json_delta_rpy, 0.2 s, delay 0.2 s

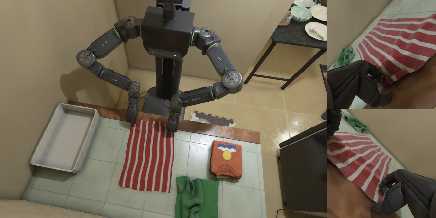R 487 -109 886, 17 1 -99, 98 8 17, 37, tips 13 15 105, 18 63 105, 4 64 105, -10 64 102, -23 66 92. L 492 110 881, -11 1 -99, -99 4 11, 37, tips 13 -15 104, 18 -64 105, 3 -64 105, -11 -64 102, -23 -66 92. Base. Camera 912 128 1909, -46 -7 -89, -19 98 2

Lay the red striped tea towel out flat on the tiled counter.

{"right": {"position": {"x": -2.2, "y": 0.0, "z": 3.0}, "rotation": {"roll": -0.1, "pitch": 0.9, "yaw": 0.0}}, "left": {"position": {"x": -6.8, "y": 0.4, "z": 0.1}}}
